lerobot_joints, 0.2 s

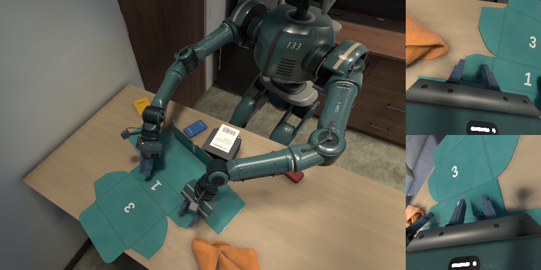R joints 75 9 -77 44 -108 43 39, 726 -33 31, 58 37 -72, 6 -90 -42, 36. L joints 83 26 -95 60 -116 52 51, 707 195 23, 58 -1 -81, 9 -99 8, 41. Torso joints 306. Base. Camera 780 377 734, -37 -46 -81, -77 64 -1
{"right_j1.pos": 74.8, "right_j2.pos": 9.3, "right_j3.pos": -77.1, "right_j4.pos": 43.7, "right_j5.pos": -108.1, "right_j6.pos": 42.8, "right_j7.pos": 38.5, "right_grip.pos": 33, "left_j1.pos": 82.5, "left_j2.pos": 26.0, "left_j3.pos": -94.5, "left_j4.pos": 59.7, "left_j5.pos": -115.5, "left_j6.pos": 51.7, "left_j7.pos": 50.9, "left_grip.pos": 37, "t1.pos": 305.8, "forward.pos": 0.0, "left.pos": 0.0, "turn_left.pos": 0.0}

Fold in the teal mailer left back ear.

{"right_j1.pos": 72.9, "right_j2.pos": 6.2, "right_j3.pos": -76.1, "right_j4.pos": 37.3, "right_j5.pos": -104.8, "right_j6.pos": 41.9, "right_j7.pos": 32.9, "right_grip.pos": 35, "left_j1.pos": 83.6, "left_j2.pos": 24.5, "left_j3.pos": -93.6, "left_j4.pos": 58.6, "left_j5.pos": -113.8, "left_j6.pos": 53.0, "left_j7.pos": 49.7, "left_grip.pos": 35, "t1.pos": 304.5, "forward.pos": -0.1, "left.pos": 0.1, "turn_left.pos": 0.0}
